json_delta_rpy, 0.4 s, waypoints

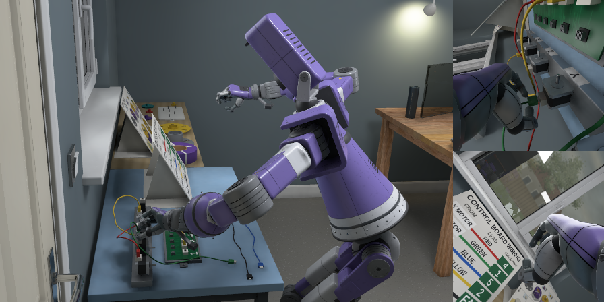R 467 -424 335, 71 -7 -70, 65 44 62, 14, tips 17 27 106, 17 67 108, 7 43 74, -10 40 66. L 565 267 94, 85 26 -46, -31 95 -5, 11, tips 17 -29 106, 18 -65 108, 7 -44 68, -10 -42 61. Base. Camera 0 1576 843, 20 -92 -32, -97 -22 3

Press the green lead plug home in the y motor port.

{"right": {"position": {"x": 0.0, "y": 0.0, "z": -0.3}, "grip": 0.15, "thumb": {"thumb_x": -0.7, "thumb_y": -0.4, "thumb_z": 0.3}, "index": {"index_x": 0.0, "index_y": 0.6, "index_z": -0.3}, "middle": {"middle_x": 0.0, "middle_y": 0.0, "middle_z": 0.1}, "ring": {"ring_x": 0.0, "ring_y": 0.1, "ring_z": 0.0}}, "left": {"position": {"x": 2.2, "y": 1.2, "z": 10.5}, "rotation": {"roll": -1.2, "pitch": -0.6, "yaw": 0.0}, "thumb": {"thumb_x": 0.2, "thumb_y": -0.1, "thumb_z": 0.0}, "index": {"index_x": 0.0, "index_y": -0.1, "index_z": 0.0}, "middle": {"middle_x": 0.0, "middle_y": 0.2, "middle_z": 5.3}, "ring": {"ring_x": 0.0, "ring_y": 1.1, "ring_z": 4.1}}}
